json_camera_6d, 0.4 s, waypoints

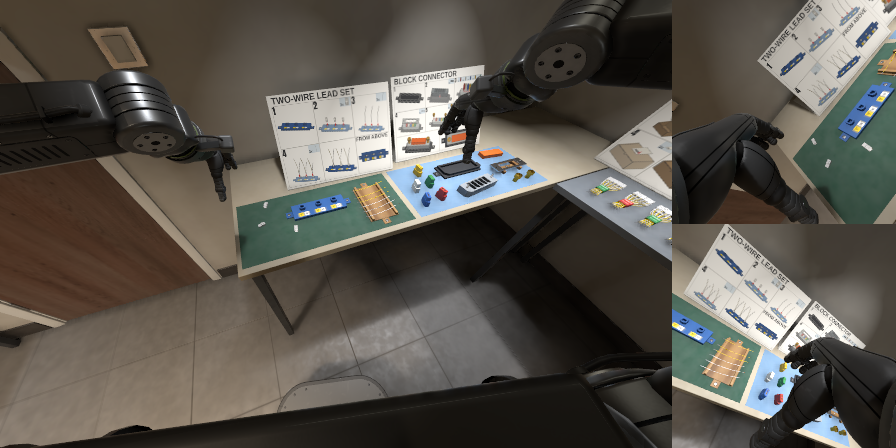R 229 -156 431, 0 63 77, -11 -77 63, 81, tips 13 -10 103, 18 89 104, 3 90 105, -11 90 102, -24 88 86. L -224 -91 462, 0 63 77, 11 77 -63, 81, tips 13 10 103, 18 -89 104, 3 -90 105, -11 -90 102, -24 -88 86. Base. Camera 554, 0 -63 -77
{"right": {"position": [0.229, -0.156, 0.431], "rotation": [-0.994, 0.084, -0.069, -0.108, -0.769, 0.631], "gripper": 0.081, "thumb": [0.013, -0.010, 0.103], "index": [0.018, 0.089, 0.104], "middle": [0.003, 0.090, 0.105], "ring": [-0.011, 0.090, 0.102], "little": [-0.024, 0.088, 0.086]}, "left": {"position": [-0.224, -0.091, 0.462], "rotation": [0.994, -0.084, 0.070, 0.109, 0.768, -0.631], "gripper": 0.081, "thumb": [0.013, 0.010, 0.103], "index": [0.018, -0.089, 0.104], "middle": [0.003, -0.090, 0.105], "ring": [-0.011, -0.090, 0.102], "little": [-0.024, -0.088, 0.086]}, "base": [0.000, 0.000, 0.000]}

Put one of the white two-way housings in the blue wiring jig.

{"right": {"position": [0.229, -0.156, 0.431], "rotation": [-0.994, 0.084, -0.069, -0.108, -0.769, 0.631], "gripper": 0.081, "thumb": [0.013, -0.010, 0.103], "index": [0.018, 0.089, 0.104], "middle": [0.003, 0.090, 0.105], "ring": [-0.011, 0.090, 0.102], "little": [-0.024, 0.088, 0.086]}, "left": {"position": [-0.224, -0.091, 0.462], "rotation": [0.994, -0.084, 0.070, 0.109, 0.768, -0.631], "gripper": 0.072, "thumb": [0.013, 0.010, 0.103], "index": [0.015, -0.089, 0.104], "middle": [0.003, -0.052, 0.093], "ring": [-0.011, -0.054, 0.098], "little": [-0.022, -0.068, 0.092]}, "base": [0.000, 0.000, 0.000]}
